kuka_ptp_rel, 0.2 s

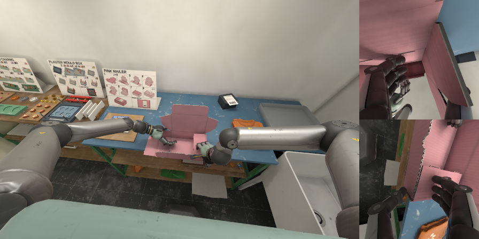R joints 76 36 -105 125 -64 -47 150, 444 -92 897, 42 14 -90, 84 31 44, 53, tips 0 -36 145, 23 35 147, 0 35 146, -23 36 147. L joints 62 44 -101 78 -15 35 -62, 559 92 864, 9 -87 -48, 96 -5 26, 52, tips 0 36 145, 23 -37 146, 0 -34 146, -23 -34 147. Torso joints 815. Base. Head 6 49. Camera 131 9 1539, 65 7 -76, 10 -99 0

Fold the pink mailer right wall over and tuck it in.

R: PTP_REL {A1 0.01, A2 0.00, A3 0.04, A4 -0.17, A5 0.09, A6 0.16, A7 -0.18}
R: GRIP(53.3)
L: PTP_REL {A1 0.13, A2 -0.25, A3 -0.18, A4 -0.28, A5 -0.24, A6 -0.10, A7 -0.03}
L: GRIP(51.9)
L: SET_index({index_x 0.0, index_y 1.2, index_z -0.2})
